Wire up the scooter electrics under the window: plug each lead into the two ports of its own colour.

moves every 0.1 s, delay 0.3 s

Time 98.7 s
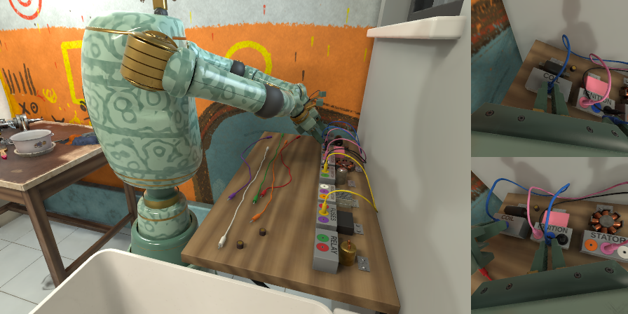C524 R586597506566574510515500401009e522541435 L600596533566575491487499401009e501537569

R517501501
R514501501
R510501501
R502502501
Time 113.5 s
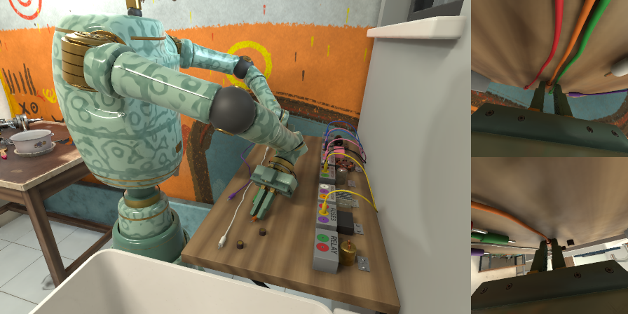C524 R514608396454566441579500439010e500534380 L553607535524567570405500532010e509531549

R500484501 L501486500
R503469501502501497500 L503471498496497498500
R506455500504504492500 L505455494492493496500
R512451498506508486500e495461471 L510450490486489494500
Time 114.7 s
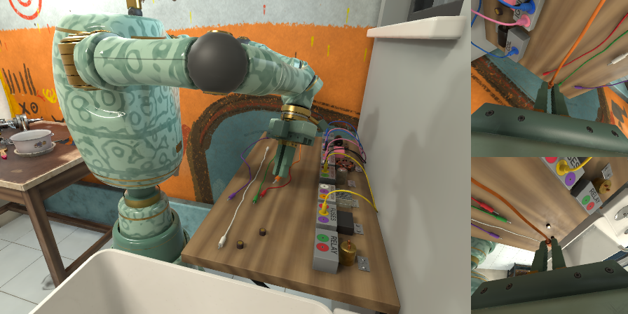C524 R529576394480591465557482420009e494511359 L566576525520590540404526491009e507513556

R534487496509513476500 L532488478475483488500
R532491497510512476500 L530492479476483489500
R531495497510512476500 L528495479476482489500
R528498498509512476500 L525497480476482489500
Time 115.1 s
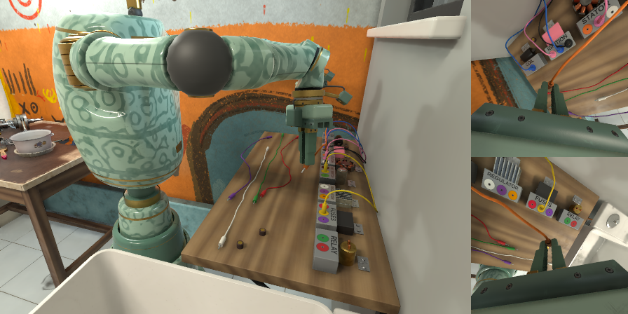C524 R544567391508598480532478408009e488510351 L581567516528595512416530455009e508512554

R525499500509513476500 L521499481476482488500
R523500508509513476500 L516501477476483488500
R523501519509512476500 L509501469476483489500
R522503535507509481500 L500502459482487491500e500509498
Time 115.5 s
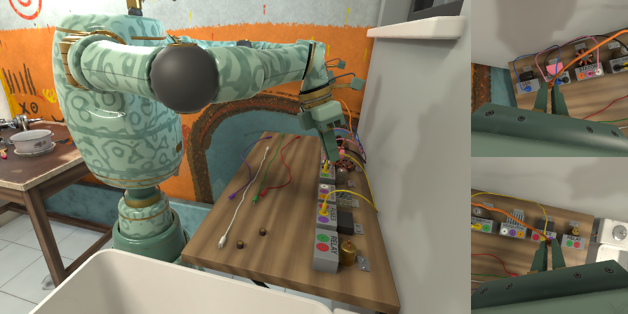C524 R557564390539592489508485401009e484515346 L593564507542590488436520426009e509516553

R519507550504504491500 L489506449491494495500e506505487
R509521549501501497500 L482520456e505509486
R494543533 L478540478
R482556518 L475552496
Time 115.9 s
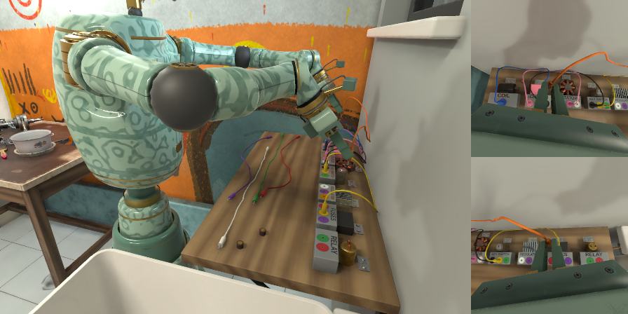C524 R567564398565576491488499401009e485522348 L597564494560576473458501409009e508522554

R477556510 L476552504
R482546507 L482543504
R490533503 L490531503
R496520501 L496518502
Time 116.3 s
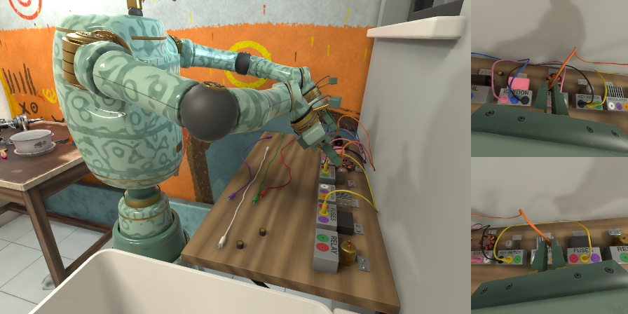C524 R567580413567574491487500401009e491531358 L589579483561574473459500409009e508529552

R498508500 L499507500
R499501500 L500501500
hold
hold
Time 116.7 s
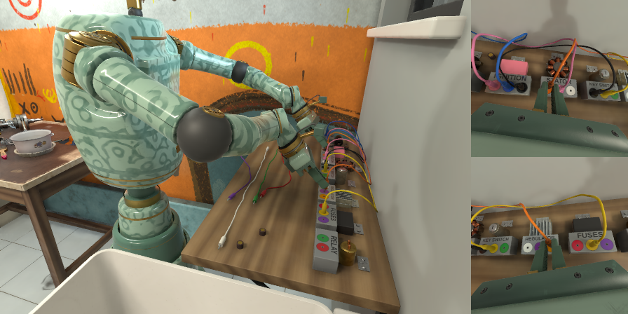C524 R562595415566574491487500401009e488539359 L584593484561574473459500409009e505536554

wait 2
R500498500
L499499500499500500500
R500499500
hold
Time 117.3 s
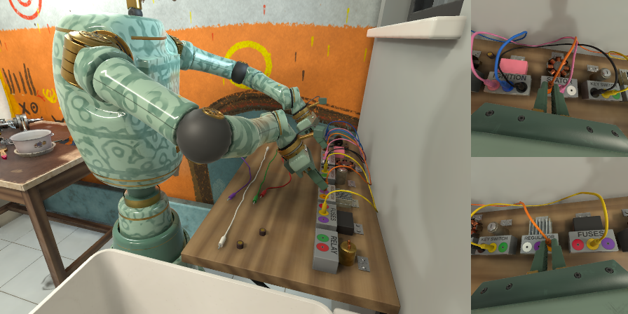C524 R562595415566574492487500401009e488540359 L584593484561574473459500409009e505537553

hold
R499502500 L499502500501500500500
R499504500 L499504500
R499505500 L499505500
R499504500 L500504500
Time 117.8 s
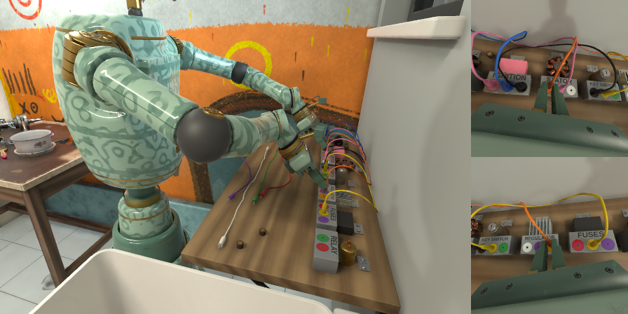C524 R562595415566574492487500401009e488539359 L584593484561574472459499409009e505537554

R499504501 L500504500
R499505500 L499504500
R499504500 L499504500
R499503500500500501500 L499503500
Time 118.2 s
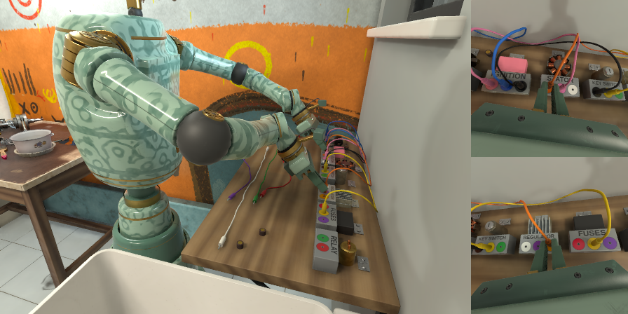C524 R562597415566574491487500401009e488540359 L584596484561574473459500409009e505538553

L499502500
R500502500
hold
hold
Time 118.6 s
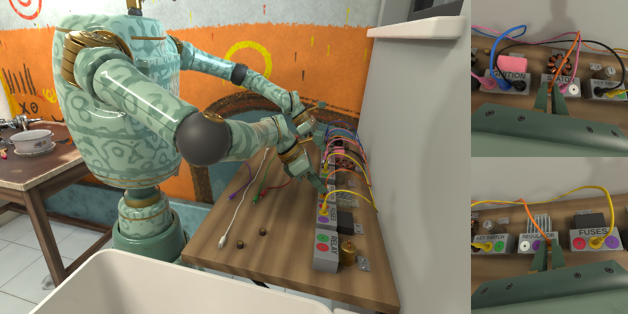C524 R562598415566574491487500401009e488541360 L584597484561574473459500409009e505538553

R499503500 L499504500501500502500
R499507500501501501500 L499507500
R499511500501501502500 L499511501501500502500
R499514500500500503500 L499514501501500503500
R499515500 L499515501e503500495
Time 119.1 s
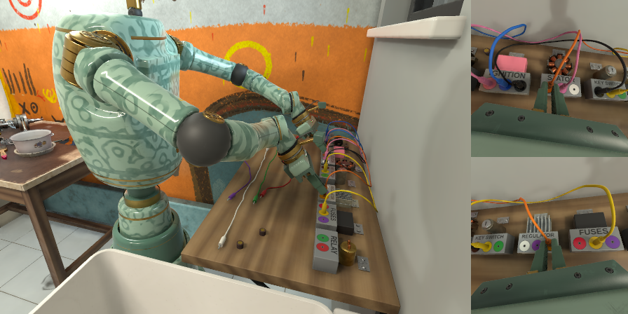C524 R562599415566575492487500401009e488542360 L584597484561575473459500409009e505539552

R499516500501500504500 L498516501502500504500e503501495
R499517500501500505500 Le502503495
hold
hold
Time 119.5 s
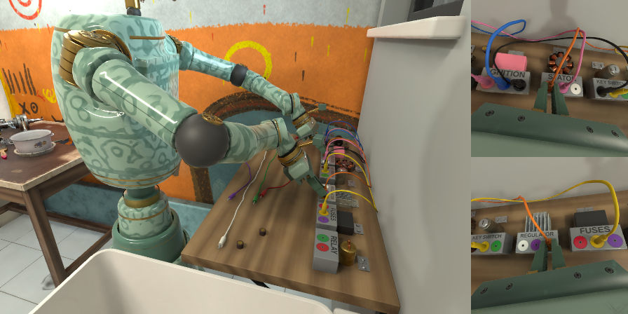C524 R562601415566574491487500401009e488543361 L584599484561574473459500409009e505539551

hold
R499510500500500503500 L499510500501500502500
R499505500500500502500 L499504500500500501500
R499502500500500501500 L500501500500500501500
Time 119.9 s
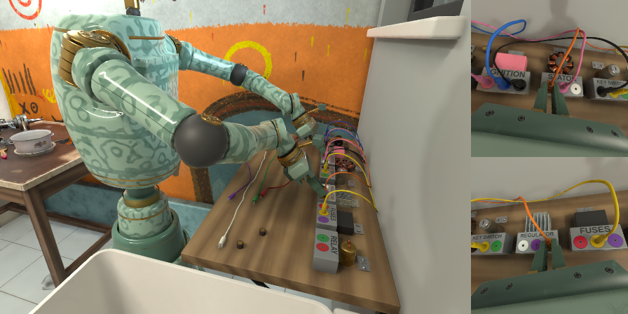C524 R562601415567574491486501401009e488543361 L584599484561575473459500409009e505539551

R499500500500499501510 L500499500500500500510
R500499500500499501508 L500499500500500500508
R500498500500500500500
hold
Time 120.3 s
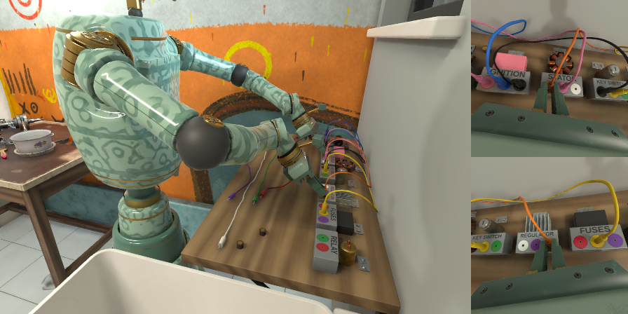C524 R562601415567574491486501401012e488543360 L584599484561574473459500409009e505539552

R498499500 L499498500
R495495501e501495498 L494492503
R490489501 L487484506501501500500
R482480502498498503500 L478474512506505501500
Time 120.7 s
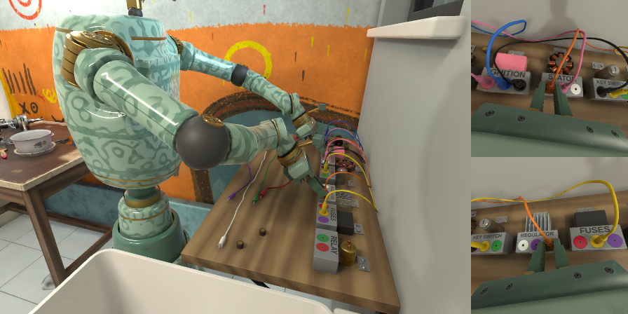C524 R562600415566574491487500401017e488543360 L584599484561574473459500409017e505539552

R478475503496495507500 L474469516511509503500
R479477503494492513500 L477474521517514505500
R481481503491489517500 L483484525523518506500
R483485504489486520500 L488492527525519507500
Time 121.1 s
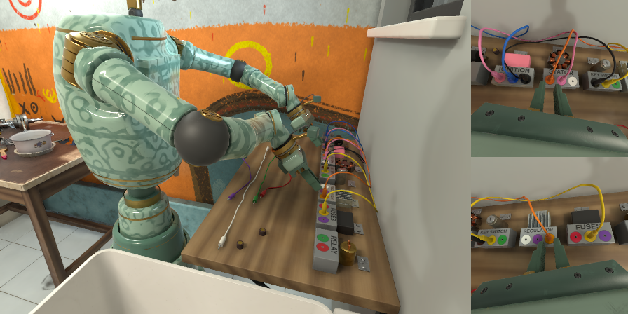C524 R557594415564576492489498401017e487540358 L578591488559576474455505411017e503535558

R482488505488486522504 L492498527525519508504e504480499
R482491506488486522500 L495501528524519507500e505484496
R482494508489485522500 L497503528524520507500
R482498509489485523500 L498505528525520507500
